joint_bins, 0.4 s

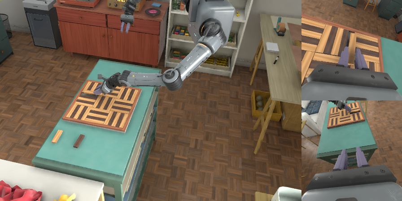R joints 52 80 -62 94 -46 38 -137, 499 -368 217, 30 76 -57, 93 -36 0, 29. L joints 57 33 -76 70 -22 -18 -98, 717 146 71, 68 -34 -65, -36 -93 11, 22. Torso joints 467. Base. Camera 611 1545 1234, -13 -73 -67, -99 14 4

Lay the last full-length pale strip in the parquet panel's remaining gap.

128 128 128 128 128 128 128 80 128 128 128 126 128 130 128 44 128 128 128 128
